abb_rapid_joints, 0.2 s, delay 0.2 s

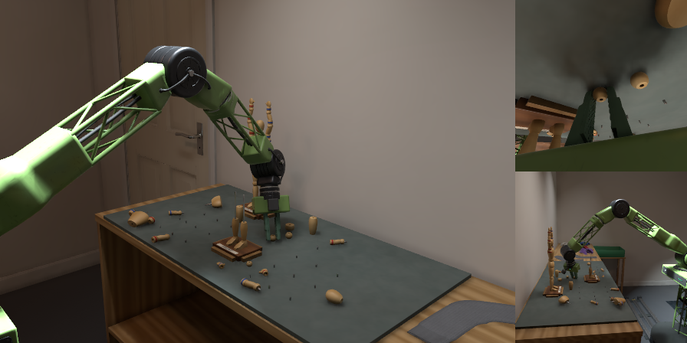R joints -4 57 81 -23 59 -41, 956 -26 855, -21 -35 -91, 86 -50 0, 20. Torso joints 662. Base. Camera -25 -1042 1487, 64 71 -28, 75 -67 1
MoveAbsJ [-3.6,56.7,80.7,-23.2,58.8,-41.3], vmax, fine, tool0;
g_MoveTo 20.5;
Set_torso [662.4];
Set_base [0.0,0.0,0.0];

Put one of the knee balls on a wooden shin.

MoveAbsJ [-3.6,54.4,81.2,-22.8,59.6,-41.9], vmax, fine, tool0;
g_MoveTo 0.0;
